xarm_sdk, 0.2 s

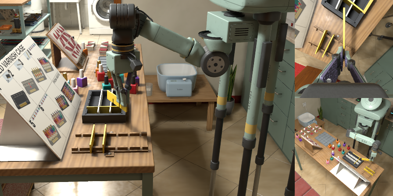R 636 301 129, 0 0 -100, -94 -35 0, 3. Base. Camera 790 1277 562, -21 -89 -40, -97 22 1
arm.set_servo_cartesian([635.8, 301.1, 128.6, -179.8, 0.1, -69.5])
arm.set_gripper_position(21)
base.move(0.0, 0.0, 0.0)

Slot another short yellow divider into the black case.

arm.set_servo_cartesian([634.9, 272.0, 128.6, -180.2, 0.1, -59.9])
arm.set_gripper_position(0)
base.move(-0.2, -0.1, 0.0)
